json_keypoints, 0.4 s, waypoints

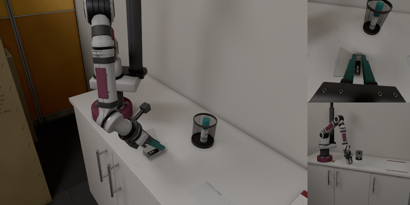R 200 225 29, -49 48 -72, 70 71 0, 18. Camera 841 306 588, -85 -13 -52, -15 99 0
{"arm": {"points": [258.6, 166.5, 116.2, 186.3, 211.2, 29.5, 212.8, 238.1, 29.5]}}

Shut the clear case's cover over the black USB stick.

{"arm": {"points": [258.2, 164.4, 126.3, 184.4, 207.3, 38.9, 216.5, 239.9, 39.7]}}
